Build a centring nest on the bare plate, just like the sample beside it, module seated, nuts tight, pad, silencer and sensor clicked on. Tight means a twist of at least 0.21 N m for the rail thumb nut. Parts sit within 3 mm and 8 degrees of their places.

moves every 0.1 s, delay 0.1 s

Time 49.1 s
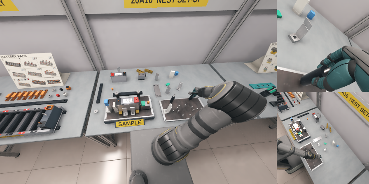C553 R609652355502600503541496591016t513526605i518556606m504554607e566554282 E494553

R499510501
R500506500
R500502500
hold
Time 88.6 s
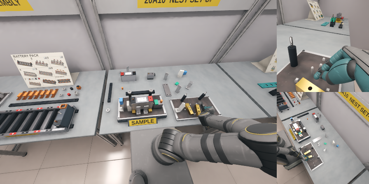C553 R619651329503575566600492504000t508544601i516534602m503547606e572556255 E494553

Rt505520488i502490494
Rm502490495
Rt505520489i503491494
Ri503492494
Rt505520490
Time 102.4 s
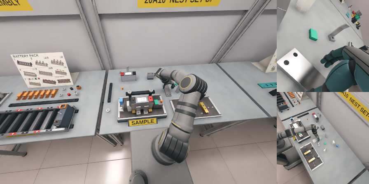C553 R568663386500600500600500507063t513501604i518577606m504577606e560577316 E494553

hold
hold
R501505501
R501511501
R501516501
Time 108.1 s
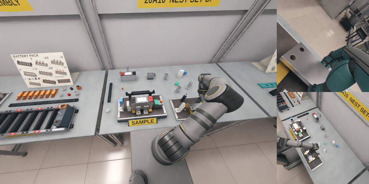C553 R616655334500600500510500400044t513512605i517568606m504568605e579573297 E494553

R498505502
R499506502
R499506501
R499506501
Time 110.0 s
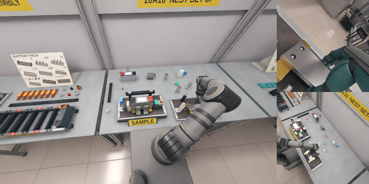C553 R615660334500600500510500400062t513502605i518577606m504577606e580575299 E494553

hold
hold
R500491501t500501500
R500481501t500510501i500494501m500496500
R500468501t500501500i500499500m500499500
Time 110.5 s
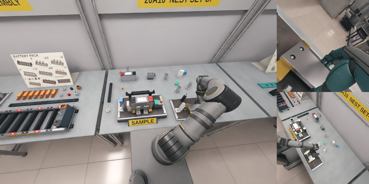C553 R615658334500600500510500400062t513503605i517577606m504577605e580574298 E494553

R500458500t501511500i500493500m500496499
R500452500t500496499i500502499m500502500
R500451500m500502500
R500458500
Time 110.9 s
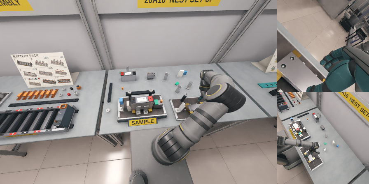C553 R615643334500600501510501400058t513505605i518575605m504576605e576568295 E494553

R499466500i500502500
R500479500
hold
R500496501
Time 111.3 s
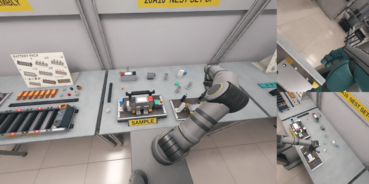C553 R615634334500600501510501400063t512502604i518577605m504577605e575565294 E494553

hold
hold
hold
R500500500500500499500
R503501502501499497500
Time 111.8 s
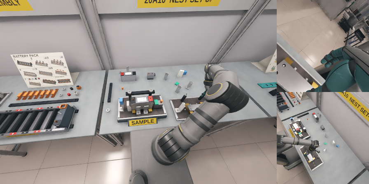C553 R615634335500600500510500400063t512502604i518577605m504577605e574565294 E494553

R508502506502498494500
R515504512505497489500
R522505519508496484500
R529504527511494479500
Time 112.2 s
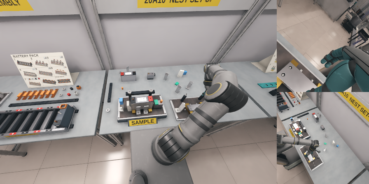C553 R620635338510599505513504401063t512502604i518577605m504577605e574566295 E494553

R534501535514491475500
R538497544518488472500
R538491555521484470500e489499510
R536484566524479469500e487499512
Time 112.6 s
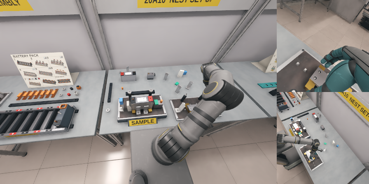C553 R632635352536590525527516405063t513502604i518577605m504577605e572566298 E494553

R529477577527474469500e485498512
R517471586530469471500e485498512
R501467594531463474500e484498512
R480465599530458479500e482498512
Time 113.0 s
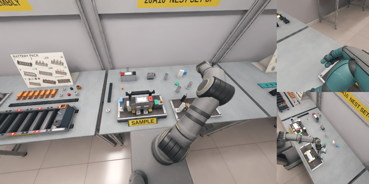C553 R640626379547561563562528427063t513502604i518577605m504577605e568566302 E494553

R458467600527452485500e481498512
R434473596523447491500e481499512
R413479588515442493500e480500512
R402485576504440490500e482503513
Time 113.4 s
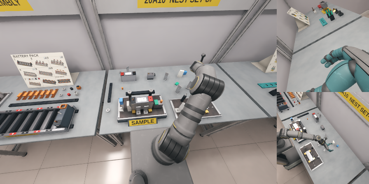C553 R622615412509535593593530480063t513502604i518577605m504577605e562566306 E494553

R400492562495443484500e484506515
R405500547488447480500e486509515
R411509533484451477500e487510515
R420519519480456476500e488510514
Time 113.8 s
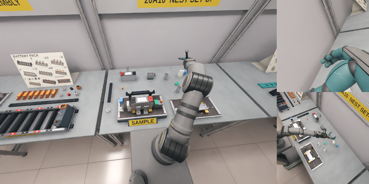C553 R589615430461546580592512537063t513502604i518577605m504577605e556569311 E494553

R432526508477461475500e488510513
R445530499475467474500e488510512
R459531492474472473500e487510512
R472529488475478473500e487510510
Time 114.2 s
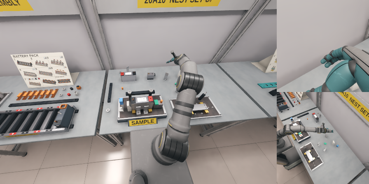C553 R568625430454576545572503570063t513502604i518577605m504577605e552572315 E494553

R483525486477483473500e487508509
R493520486479487474500e488508509
R500514487481490475500e489507508
R505509488484493477500e490507507
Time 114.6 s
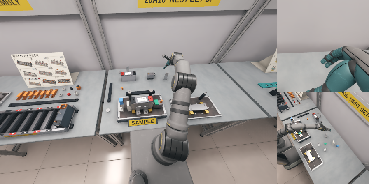C553 R565633424474595516559502580063t513502604i518577605m504577605e548574318 E494553

R506505490487496480500e491506506
R507502492490498483500e492505504
R506499495492499486500e493504504
R506499496494499489500e495503503
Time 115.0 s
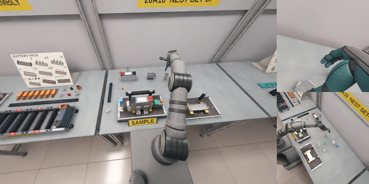C553 R567634421494600503557501582063t513502604i518577605m504577605e546576320 E494553

hold
hold
hold
hold
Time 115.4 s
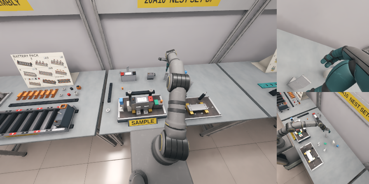C553 R568634420500600500556500583063t513502604i518577605m504577605e545577320 E494553

R500508500t500505500i500496500m500496500
R500517500t500510500i500491500m500490500
R500524499t500512500i500489500m500488500
R501524499t500512500i500489500m500488500
R501518499t500503500i500498500m500499500
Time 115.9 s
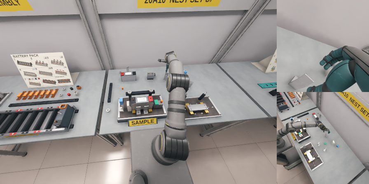C553 R568640420500600500556500583044t513511605i517568605m504567605e545578321 E494553

Rt501511498i500493499m500497499
R500503500t500501500i500496500m500497500
Rt500501500i500498500m500498500
Rt500509498i500493498m500495499
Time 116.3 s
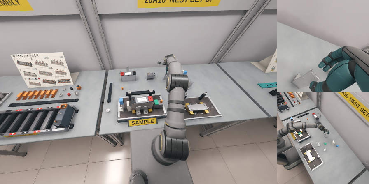C553 R568643420500600500556500583031t513518604i517561605m504563605e545579321 E494553

Rt500500501i500499500m500498500
R501502500t500506499i500495499m500497499
R502507500t500496501i500503501m500500501
R502514500500501499500
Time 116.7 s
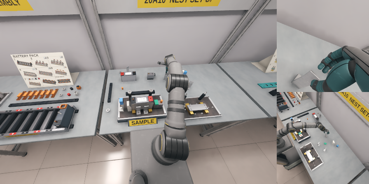C553 R568644420500600500556500583024t513522604i517558605m504560605e545579321 E494553

R502520500
R501525500
R500527500
R500525500t500499500
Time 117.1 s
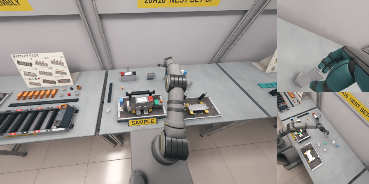C553 R569650420501600500557500582029t513519604i517560605m504560606e544582323 E494553

R500521500
R501515500
hold
hold
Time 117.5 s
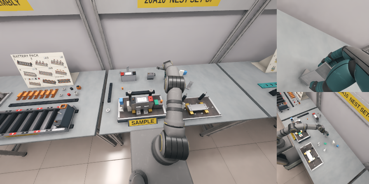C553 R569657420501600500557500582030t513518604i517561605m504560606e544584324 E494553

R500500500
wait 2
Rt501509501i501495501m499495501
Rt500509501
Rt500510500i501495501m500495501
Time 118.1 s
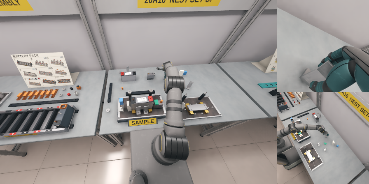C553 R569658420501600500557500582025t513521605i518559606m503558606e544584324 E494553

Rt501513498i500493499m500494500
Ri500492499m500493500
Ri499492498m500493499
Rt501506499i499492498m501493499
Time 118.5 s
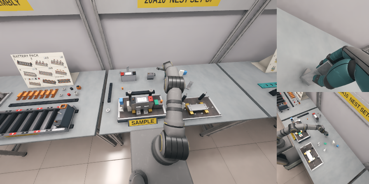C553 R569658420501600500557500582004t514534604i518550605m503551607e544584324 E494553

Rt500505499i499492498
Rt500507498i499492498m501495498
Rt500508497i500491497m500493497
Rt499509497i500489496m500492496
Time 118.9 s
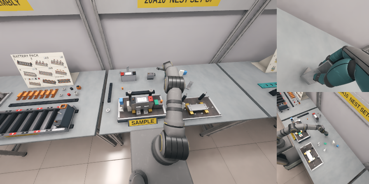C553 R569657420501600500557500582000t514534604i517547605m504547606e544584324 E494553

Rt499510496m500492496
Rt499511496
Rt499513495i498490495m500495496
R502495498500499500500
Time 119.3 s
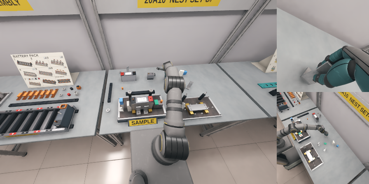C553 R569658420501600500557500582000t514533605i519544605m503545605e544584324 E494553

R505487493500498500500
R511477484500496500500
R518471472500493500500
R526467461500490500500
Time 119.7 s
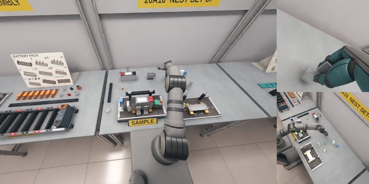C553 R571653417501600500554500584000t513533605i518544604m503545604e546577320 E494553

R531465453500488501500
R534464449500487501500
R534464448500486500500
R535465447500486500500
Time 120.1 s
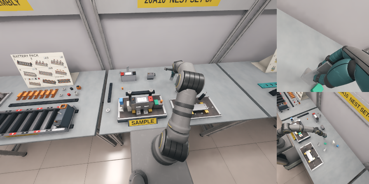C553 R581642402500600501543499590000t513533605i518544604m503545604e554563306 E494553

R536467446499485500500
R537474444499485500500
R538485443499485500500
R539496442500484500500
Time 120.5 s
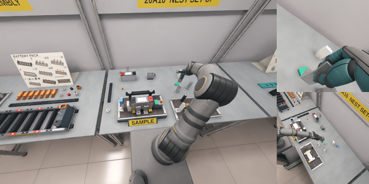C553 R593633385500600500528499596000t513533605i518544604m503545604e563555289 E494553

R540506442500484501500e531501454
R540512441500484501500e532507456
R539515441500484501500e532511457
R538516443500485501500
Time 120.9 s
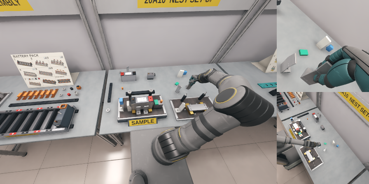C553 R606635366500600500510500599000t513533605i518544604m503545604e572556275 E494553

R536516446500486501500
R531515454500488500500
R526513462500490500500
R517510474500493500500
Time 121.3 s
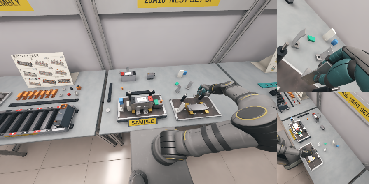C553 R617640349500600501495499600000t513533605i518544604m503545604e580561264 E494553

R510506485
hold
hold
hold
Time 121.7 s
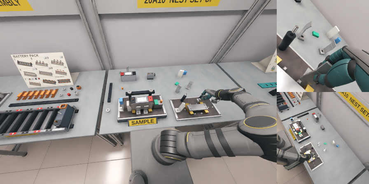C553 R620642343500600501490499599000t513533605i518544604m503545604e582563262 E494553

hold
R500499501497503500500
R500498501495505501500
R500501501495505501500
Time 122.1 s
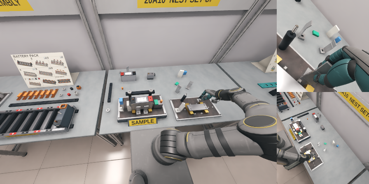C553 R621642343499600498492502600000t513533605i518544604m503545604e581562263 E494553

R500505501
R500512501
R499516501
R499516501
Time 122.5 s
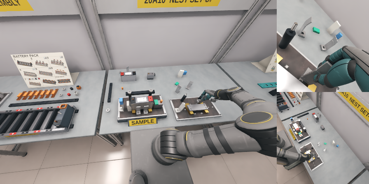C553 R621645343498600496495504600000t513533605i518544604m503545604e582562265 E494553

R500513500
R500510500
R500508499
R500507499
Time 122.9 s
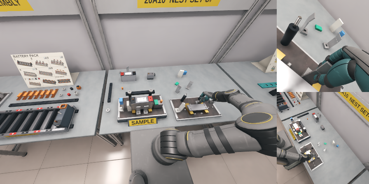C553 R621649343498600496495504600000t513533605i518544604m503545604e583564265 E494553

R500507499
R500507500
R499506501
R499507501
